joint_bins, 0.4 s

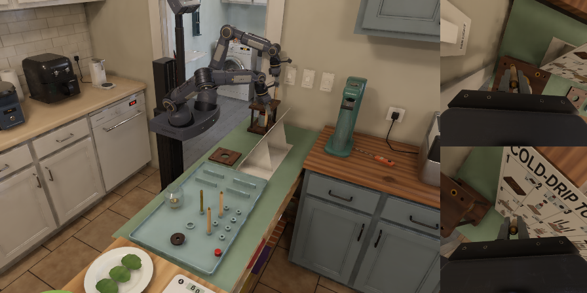R joints 2 50 49 79 -55 63 11, 561 25 1097, 26 26 -93, 71 -71 0, 15. L joints -26 19 -34 85 -12 65 12, 510 299 1164, 20 5 -98, 26 -97 0, 15. Torso joints 587. Base. Camera 1095 -1518 1817, -41 75 -51, 87 49 2

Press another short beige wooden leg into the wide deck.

128 128 128 128 128 128 128 0 132 130 128 134 129 120 126 0 128 128 128 128
